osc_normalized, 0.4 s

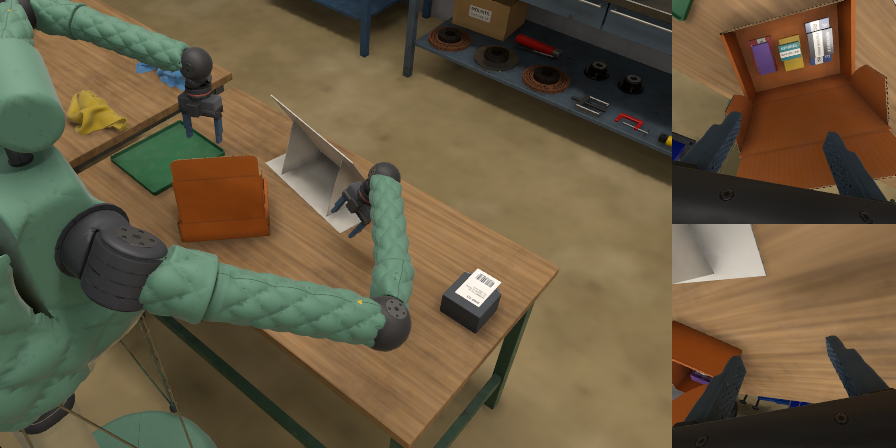R 776 -172 896, -29 42 -86, -19 -91 -38, 80. L 606 200 1113, -12 -11 -99, 38 -93 5, 81. Base. Camera -254 -1037 2251, 53 46 -71, 66 -75 1

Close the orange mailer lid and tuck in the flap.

[0.000, -0.002, 0.000, 0.000, 0.000, 0.000, -0.45, -0.153, -0.248, 0.360, -0.007, -0.056, -0.397, -0.64, 0.000, 0.000, 0.000]
